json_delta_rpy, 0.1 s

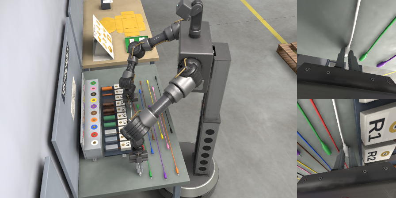R 465 -102 22, 7 -28 -96, 97 23 0, 12. L 329 467 25, -10 42 -90, -97 -24 0, 12. Base. Camera 166 1402 1494, 8 -73 -68, -100 -9 -2

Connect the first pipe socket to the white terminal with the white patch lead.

{"right": {"position": {"x": -0.4, "y": 4.5, "z": 13.1}, "rotation": {"roll": 3.5, "pitch": 0.6, "yaw": -1.7}, "grip": 0.00}, "left": {"position": {"x": 2.6, "y": -4.7, "z": 18.4}, "rotation": {"roll": -3.5, "pitch": -1.2, "yaw": 1.8}, "grip": 0.00}}
